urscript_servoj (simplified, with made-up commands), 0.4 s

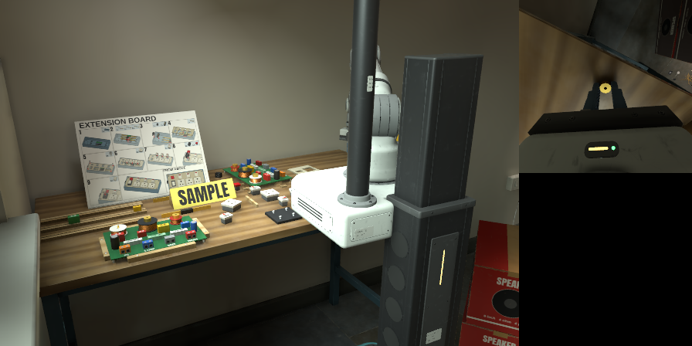R joints 30 67 62 0 51 27, 658 -347 15, -1 0 -100, -84 -54 1, 21. Torso joints 572. Base. Camera -860 716 544, 88 -36 -31, -39 -92 -2
servoj([0.5260, 1.1702, 1.0874, -0.0031, 0.8931, 0.4712])
rq_move(207)
set_torso([0.572])
set_base([0.000, 0.000, 0.0000])

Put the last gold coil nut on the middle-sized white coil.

servoj([0.5259, 1.1507, 1.0958, -0.0030, 0.9036, 0.4712])
rq_move(255)
set_base([0.000, 0.000, -0.0003])
